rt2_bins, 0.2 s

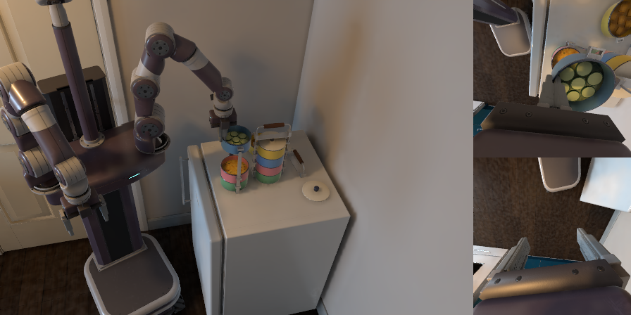R 321 -137 283, 0 0 -100, 0 100 0, 94. L 171 426 263, -1 0 -100, 34 94 -1, 4. Base. Camera 1173 -200 1303, -59 41 -70, 54 84 4

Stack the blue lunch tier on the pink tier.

0 128 128 128 128 128 128 0 128 128 126 128 126 130 255 128 128 128
